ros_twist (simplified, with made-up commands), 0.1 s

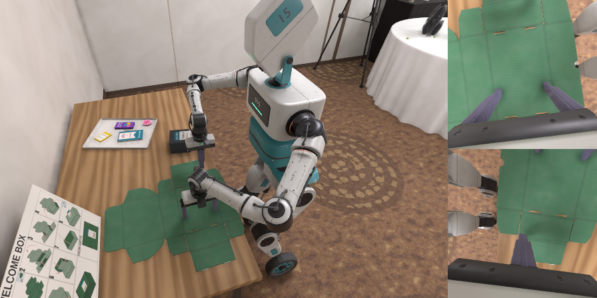R 375 -89 49, 2 2 -100, 100 -1 2, 0. L 446 154 17, 0 -19 -98, -100 -1 0, 115. Base. Camera 559 839 953, -23 -73 -65, -95 31 0

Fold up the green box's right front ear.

right_twist: {linear: {x: -0.142, y: -0.066, z: -0.104}, angular: {x: -0.17, y: 0.03, z: 0.00}}
right_gripper: {position: 0.000}
left_twist: {linear: {x: 0.000, y: 0.000, z: 0.000}, angular: {x: 0.00, y: 0.00, z: 0.00}}
left_gripper: {position: 0.115}
cmd_vel: {linear: {x: 0.000, y: 0.000}, angular: {z: 0.00}}
